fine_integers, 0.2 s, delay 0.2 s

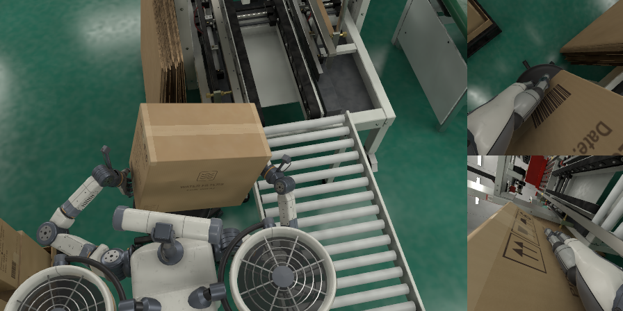R 424 -279 895, 41 90 15, 86 -33 -38, 29, tips 56 104 75, 27 144 97, 5 153 102, -17 143 97, -39 122 86. L 428 85 785, 13 -86 -49, -20 -51 84, 0, tips 62 -97 79, 23 -81 105, 5 -84 111, -13 -79 106, -33 -67 91. Camera -412 -123 2335, 49 -8 -87, -18 -98 -1
42357,-27909,89452,-14488,-5659,-13058,2949,5563,10390,7455,2670,14373,9665,480,15304,10225,-1683,14349,9734,-3946,12209,8648,42840,8485,78543,20923,-1371,2638,0,6177,-9701,7857,2255,-8052,10457,490,-8400,11126,-1283,-7859,10551,-3259,-6703,9102

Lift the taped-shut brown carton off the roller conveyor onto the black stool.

44907,-20143,83730,-14622,-6134,-12690,3027,5804,10207,7449,2671,14328,9718,585,15124,10426,-1728,14170,9997,-3959,12286,8470,43950,14277,72932,20812,-1579,3051,0,7429,-8438,8515,2310,-7581,10285,493,-8387,11121,-1280,-7846,10547,-3343,-6290,8978
